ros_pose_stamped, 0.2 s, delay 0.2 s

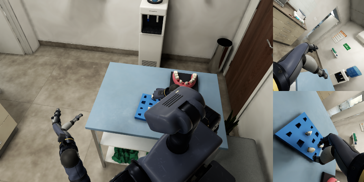R 447 -352 932, 14 -32 -94, 83 56 -7, 25, tips 15 19 124, 15 74 126, 6 44 74, -10 40 66, -21 39 60. L 510 217 1228, 58 -81 -5, -81 -58 5, 96, tips 15 12 123, 21 -106 124, 4 -106 125, -13 -107 122, -28 -104 102. Base. Camera -101 321 1997, 50 -43 -75, -64 -77 1
right_pose: {position: {x: 0.4475, y: -0.3525, z: 0.9318}, orientation: {x: 0.456, y: 0.872, z: -0.114, w: 0.138}}
right_gripper: {position: 0.0251}
right_thumb: {thumb_x: 0.0155, thumb_y: 0.0190, thumb_z: 0.1241}
right_index: {index_x: 0.0150, index_y: 0.0743, index_z: 0.1256}
right_middle: {middle_x: 0.0058, middle_y: 0.0438, middle_z: 0.0743}
right_ring: {ring_x: -0.0099, ring_y: 0.0401, ring_z: 0.0656}
right_little: {little_x: -0.0214, little_y: 0.0387, little_z: 0.0596}
left_pose: {position: {x: 0.5103, y: 0.2171, z: 1.2285}, orientation: {x: 0.652, y: -0.316, z: 0.605, w: 0.330}}
left_gripper: {position: 0.0960}
left_thumb: {thumb_x: 0.0151, thumb_y: 0.0120, thumb_z: 0.1231}
left_index: {index_x: 0.0211, index_y: -0.1056, index_z: 0.1242}
left_middle: {middle_x: 0.0040, middle_y: -0.1062, middle_z: 0.1253}
left_ring: {ring_x: -0.0126, ring_y: -0.1069, ring_z: 0.1215}
left_little: {little_x: -0.0281, little_y: -0.1044, little_z: 0.1022}
base: {forward: 0.0000, left: 0.0000, turn_left: 0.000}

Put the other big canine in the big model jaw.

right_pose: {position: {x: 0.4476, y: -0.3525, z: 0.9187}, orientation: {x: 0.456, y: 0.872, z: -0.113, w: 0.138}}
right_gripper: {position: 0.0173}
right_thumb: {thumb_x: 0.0154, thumb_y: 0.0240, thumb_z: 0.1241}
right_index: {index_x: 0.0150, index_y: 0.0683, index_z: 0.1256}
right_middle: {middle_x: 0.0057, middle_y: 0.0439, middle_z: 0.0745}
right_ring: {ring_x: -0.0100, ring_y: 0.0401, ring_z: 0.0658}
right_little: {little_x: -0.0211, little_y: 0.0387, little_z: 0.0596}
left_pose: {position: {x: 0.5103, y: 0.2171, z: 1.2284}, orientation: {x: 0.652, y: -0.316, z: 0.605, w: 0.331}}
base: {forward: 0.0001, left: 0.0000, turn_left: 0.000}
